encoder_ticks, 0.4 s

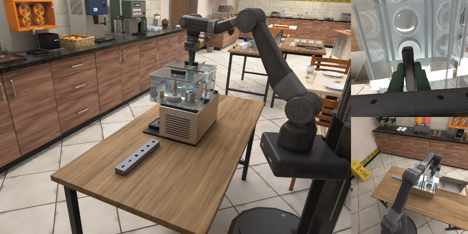R joints 40 49 39 0 92 -17, 524 -473 371, 0 0 -100, 38 92 0, 17. Torso joints 455. Base. Camera 563 1027 714, 2 -91 -42, -100 -4 4
2501,2610,2486,2047,3092,1851,17,455,0,0,2048

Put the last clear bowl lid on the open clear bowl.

2501,2611,2503,2047,3074,1851,0,455,0,0,2048
